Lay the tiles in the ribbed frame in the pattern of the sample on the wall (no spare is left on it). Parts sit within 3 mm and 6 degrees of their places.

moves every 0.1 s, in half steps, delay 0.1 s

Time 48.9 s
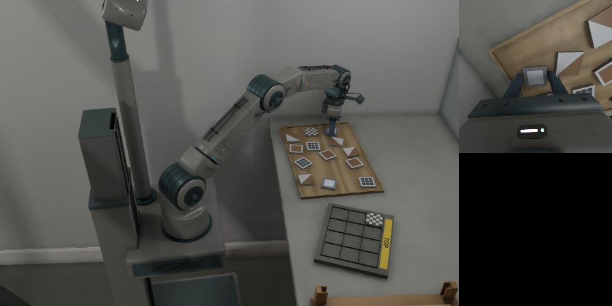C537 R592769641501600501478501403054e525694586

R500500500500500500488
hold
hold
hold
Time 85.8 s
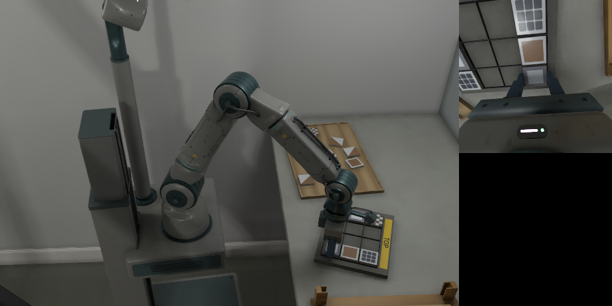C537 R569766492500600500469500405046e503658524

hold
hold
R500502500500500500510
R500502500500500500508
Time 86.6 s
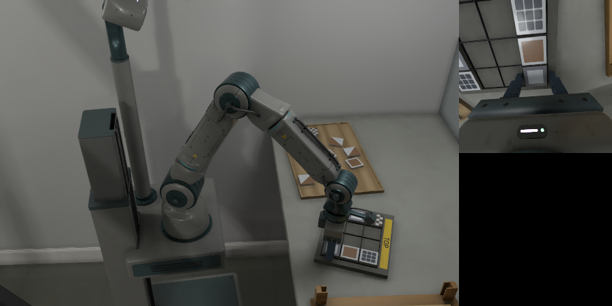C537 R569766492500600500469500405054e503658524

R504480524500492500500
R512482557500480500500
R520486590500468500500
R526490617500458500500
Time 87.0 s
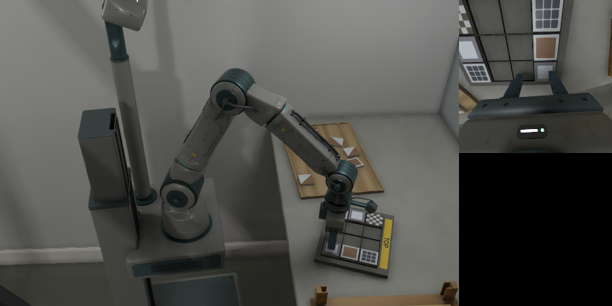C537 R570762500500600500478500402054e501657526

R527494627500454500500
R528500633500454500500
R527500635500454500500
R527500635500454500500
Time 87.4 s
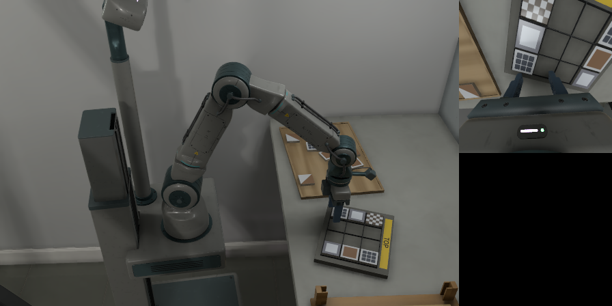C537 R575761526501600500510500400054e500656533

R528500633500452500500
R528502633500452500500
R530502634500454500500
R529500636502454501500
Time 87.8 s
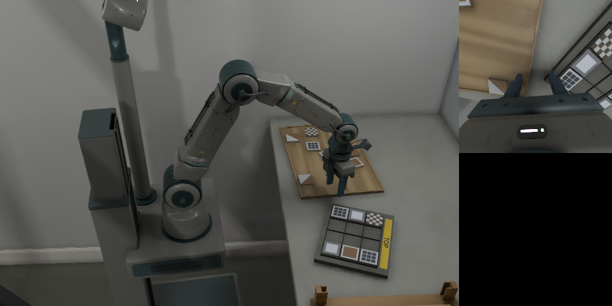C537 R581761553500600499542499409054e505658540

R528500633502454501500
R528500633501454498500
R528502633501454498500
R527504635500452500500
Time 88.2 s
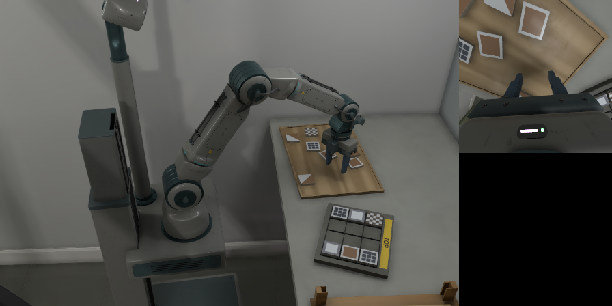C537 R586761581501600500569499427054e512663548

R528508633500452500500
R529512631501454498500
R528514626503456499500
R522514608502462501500
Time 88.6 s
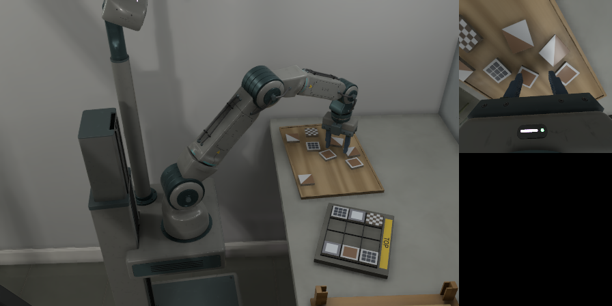C537 R591763608501600500589499454054e521673560

R517512586500470500500
R511506554501482498500
R506502528501490498500
hold
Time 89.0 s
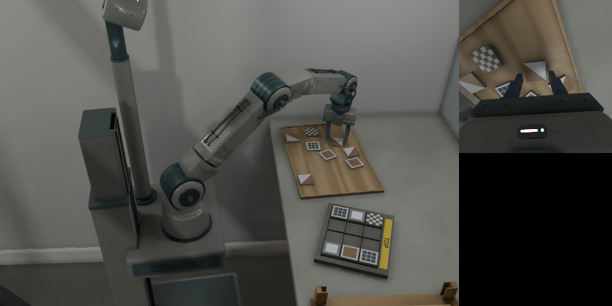C537 R594765624500600500596500471054e527684569

R501498503
hold
hold
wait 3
R501500498
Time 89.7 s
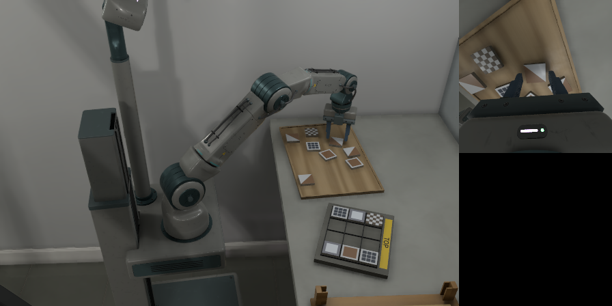C537 R594765624501600500596499472054e528685570

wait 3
R500510500
R500520500
R500522500
R498514499
